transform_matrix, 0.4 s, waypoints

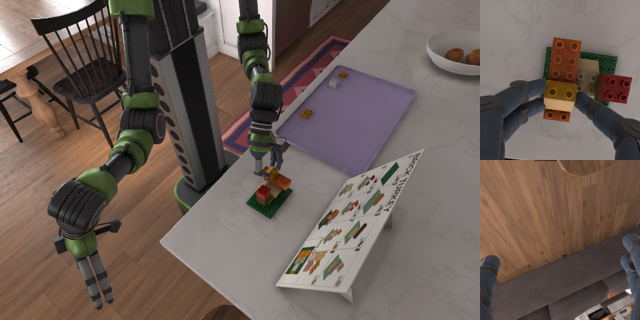R 387 -744 183, 27 -40 -88, 95 -6 32, 126, tips 0 -75 146, 12 74 147, -12 74 147. L 500 -209 102, 25 4 -97, 6 -100 -2, 26, tips 0 22 145, 12 -21 146, -12 -22 146. Base. Camera 827 -681 872, -43 45 -78, 78 63 -7
right matrix: 0.183 0.945 0.271 0.387 0.916 -0.065 -0.396 -0.744 -0.356 0.320 -0.878 0.183; gripper: 0.126; thumb: 0.000 -0.075 0.146; index: 0.012 0.074 0.147; middle: -0.012 0.074 0.147
left matrix: 0.965 0.062 0.254 0.500 0.055 -0.998 0.036 -0.209 0.255 -0.021 -0.967 0.102; gripper: 0.026; thumb: 0.000 0.022 0.145; index: 0.012 -0.021 0.146; middle: -0.012 -0.022 0.146
base: 0.000 0.000 0.000

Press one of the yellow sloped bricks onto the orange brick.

right matrix: 0.184 0.945 0.270 0.387 0.916 -0.065 -0.396 -0.744 -0.356 0.320 -0.878 0.183
left matrix: 0.966 0.063 0.252 0.499 0.055 -0.998 0.037 -0.209 0.254 -0.022 -0.967 0.107; gripper: 0.025; thumb: 0.000 0.023 0.145; index: 0.012 -0.022 0.146; middle: -0.012 -0.023 0.146
